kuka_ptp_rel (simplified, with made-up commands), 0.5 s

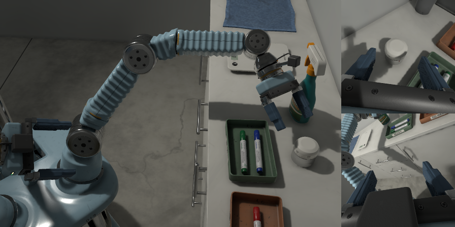R joints -56 -12 -11 107 22 45 -15, 332 49 193, 26 86 -43, 79 -45 -41, 94. L joints 50 13 10 61 33 62 114, 547 579 99, 82 -16 -54, -19 -98 0, 84. Torso joints 255. Camera 858 -101 796, -54 45 -71, 64 77 -1

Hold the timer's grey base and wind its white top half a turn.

L: PTP_REL {A1 -2.26, A2 4.34, A3 0.22, A4 2.89, A5 -0.46, A6 -7.10, A7 -2.42}
